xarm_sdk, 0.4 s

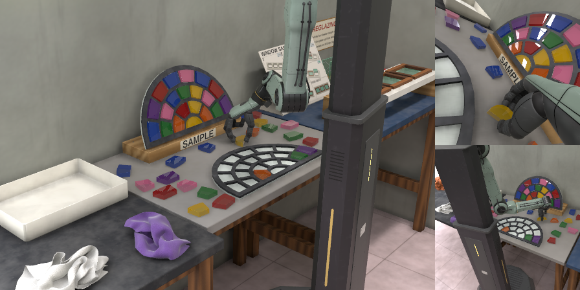R 421 -252 22, -1 0 -100, 92 39 -1, 31, tips 20 31 149, 31 80 150, 8 81 150, -13 48 80. Base. Camera -677 1703 927, 48 -79 -39, -85 -53 1
arm.set_servo_cartesian([420.9, -252.2, 22.2, -179.7, 0.0, 113.1])
arm.set_gripper_position(229)
arm.move_thumb(19.7, 30.7, 149.2)
arm.move_index(31.0, 80.2, 150.5)
arm.move_middle(8.1, 81.5, 150.1)
arm.move_ring(-13.3, 48.4, 80.3)
base.move(0.0, 0.0, 0.0)

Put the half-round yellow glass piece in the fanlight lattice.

arm.set_servo_cartesian([420.8, -252.3, 28.7, -179.6, 0.0, 113.1])
arm.set_gripper_position(110)
arm.move_thumb(20.5, 43.3, 145.5)
arm.move_index(29.8, 74.3, 148.8)
arm.move_middle(8.1, 74.6, 147.5)
arm.move_ring(-13.3, 48.5, 76.1)
base.move(0.1, 0.0, 0.0)
